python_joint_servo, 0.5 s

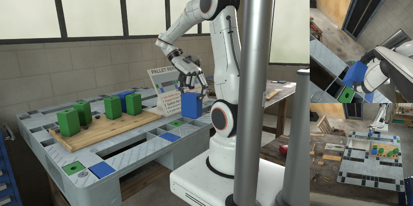R joints 19 8 103 -62 128 108, 394 -197 1139, 1 0 -100, -99 -16 -1, 82, tips 21 15 177, 34 119 178, 9 119 178, -14 61 80, -31 59 72. Torso joints 573. Base. Camera -249 589 1396, 73 -62 -28, -66 -75 -6
arm.servo_j([0.328, 0.133, 1.793, -1.084, 2.234, 1.881])
arm.gripper.move(0.082)
arm.move_thumb(0.021, 0.015, 0.177)
arm.move_index(0.034, 0.119, 0.178)
arm.move_middle(0.009, 0.119, 0.178)
arm.move_ring(-0.014, 0.061, 0.080)
arm.move_little(-0.031, 0.059, 0.072)
torso.move(0.573)
base.move(0.000, 0.000, 0.000)

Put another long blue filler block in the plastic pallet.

arm.servo_j([0.423, 0.161, 1.815, -1.030, 2.189, 1.964])
arm.gripper.move(0.067)
arm.move_thumb(0.022, 0.040, 0.174)
arm.move_index(0.033, 0.106, 0.177)
arm.move_middle(0.008, 0.107, 0.176)
arm.move_little(-0.030, 0.059, 0.072)
